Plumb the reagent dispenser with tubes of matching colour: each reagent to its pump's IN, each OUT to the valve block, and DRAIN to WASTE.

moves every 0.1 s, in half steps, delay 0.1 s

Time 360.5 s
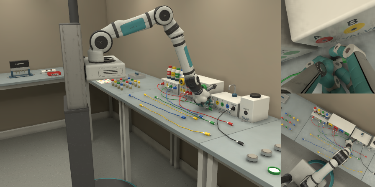C516 R597642667548577543443564449021t500531591i516495646m497490627r508487609l485495647e525501633

R461498477
R461498477l499501500
R461500477t500497508m494496492l499500500
R462496479t500497508
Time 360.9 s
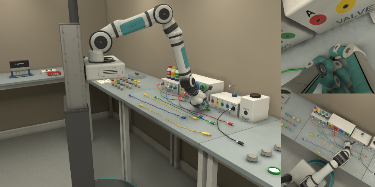C516 R589642662548577542443564449021t500531591i516494646m497491627r507488610l485495647e524498630

R464482479
R471468482
R478466487
R486470492t500497509
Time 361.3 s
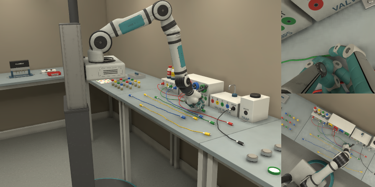C516 R582638659548577542443564449021t500531591i516495646m497490627r508488610l484495647e522492628

R493482497
hold
hold
R499498498
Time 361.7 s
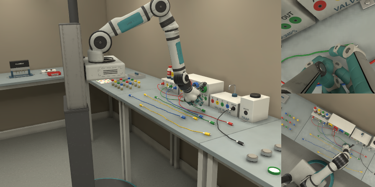C516 R581636658548577542443564449021t500531592i516495646m497490627r507487610l484495647e521490628

Rm490492483r505495483
R499494498501506506500
R500488500501516513500
R499480503498528520500
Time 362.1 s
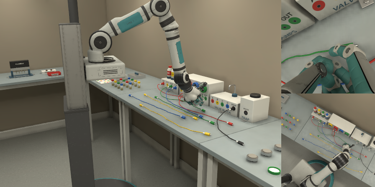C516 R581635658546579540437561452022t500531591i516495646m496490626r508487609l484495647e520489629

R498476504495538526500m491493483
R500472507494546529500
R501474509493550527500
R498480513492550521500
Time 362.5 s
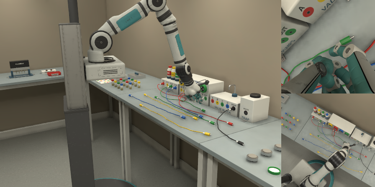C516 R581630659540589523415545474022t500531591i516495646m497489625r508487609l484495647e514482635

R499484514491548517500
R498488515491544512500
R499492514492538510500
R499496514491536505500
